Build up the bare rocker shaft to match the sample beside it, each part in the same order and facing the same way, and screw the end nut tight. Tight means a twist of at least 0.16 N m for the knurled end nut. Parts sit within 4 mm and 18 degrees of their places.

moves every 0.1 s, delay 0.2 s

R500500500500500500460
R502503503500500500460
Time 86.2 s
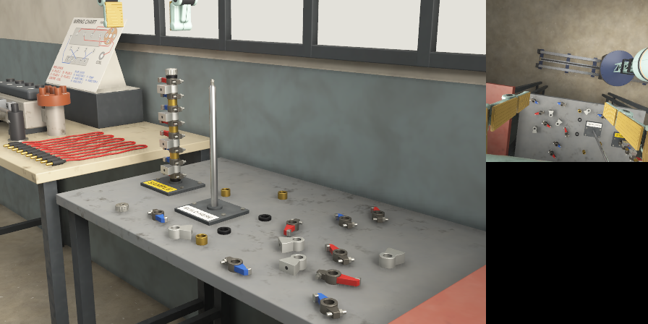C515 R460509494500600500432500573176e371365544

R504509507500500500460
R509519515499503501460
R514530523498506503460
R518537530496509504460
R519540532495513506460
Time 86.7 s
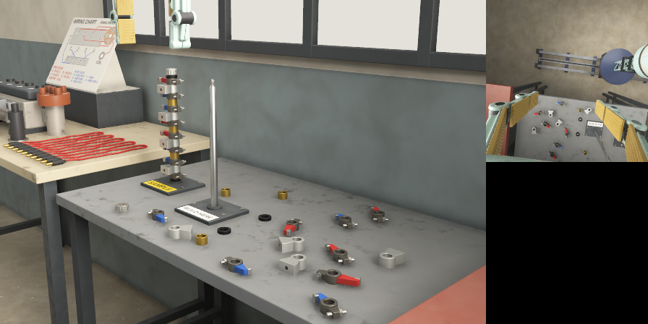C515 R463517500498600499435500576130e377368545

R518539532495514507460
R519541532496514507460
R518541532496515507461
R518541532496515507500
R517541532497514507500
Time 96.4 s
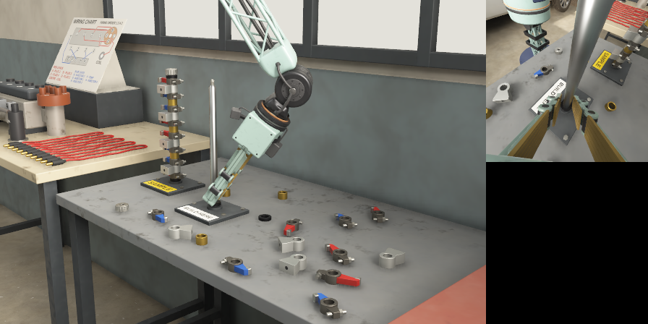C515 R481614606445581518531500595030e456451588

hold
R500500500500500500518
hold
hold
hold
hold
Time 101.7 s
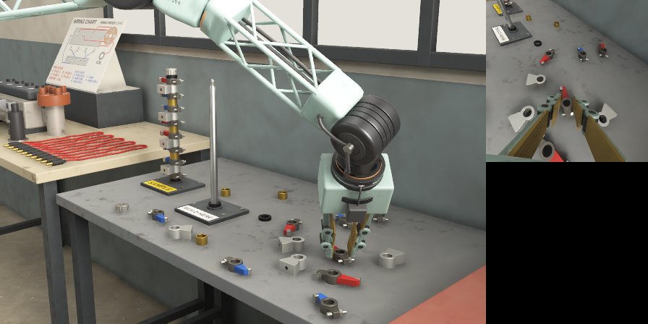C515 R548618531501582557600500498028e454487520

hold
R500497500500500500490
R500491500
R500480500
R500471501
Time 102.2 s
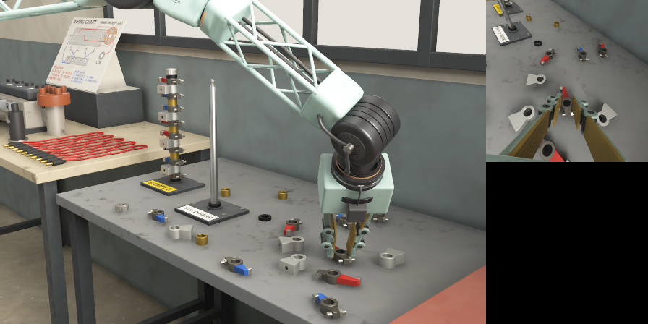C515 R548617530501582557600500498028e453486520

R498460503500499500500
R494453506500497500500
R490448510500496501500
R487449515500494502500
R483452520501493502500
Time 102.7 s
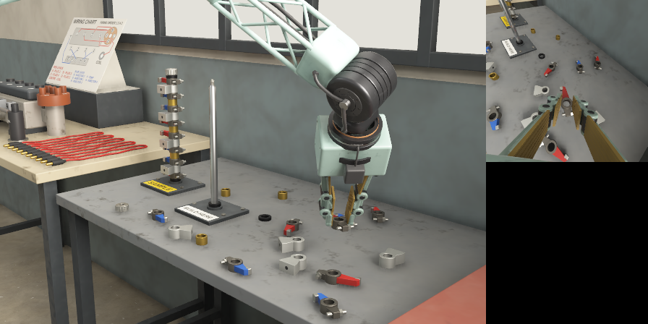C515 R546598532502582557600498500028e451471521

R480454523501492502500
R477455525501492501500
R476457527501492502500
R475459528501492502500
R474461529501492502500
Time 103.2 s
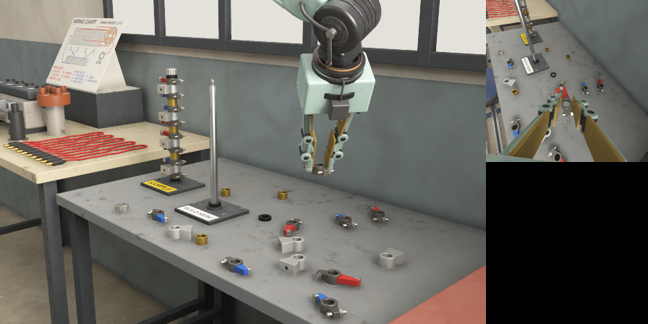C515 R536573544496582557599498511028e445445529

R473461530501492502500
R473462531500492502500
R473464531500492502500
R472465532501492502500
R471466533501492503500
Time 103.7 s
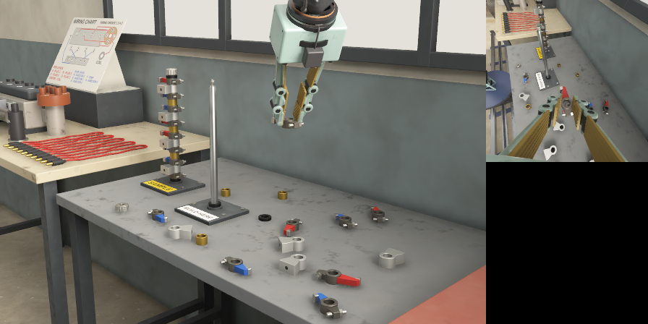C515 R520551562488583555597498524028e434418543

R470467533501492503500
R469469535501492502500
R469472535501493502500
R468475537501493502500
R467479538501492502500
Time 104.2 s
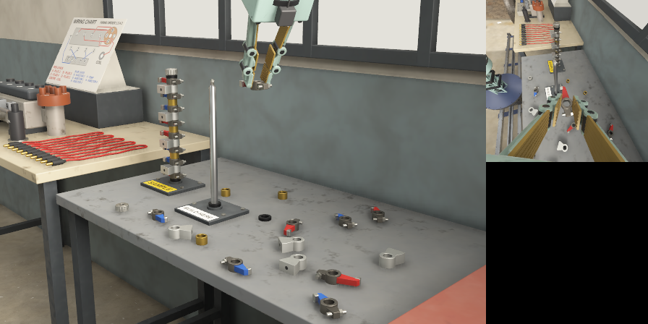C515 R503534580481583553593499536028e423400556

R466486538501493502500
R467494537501494502500
R472502532
R478508525501498501500
R485510517
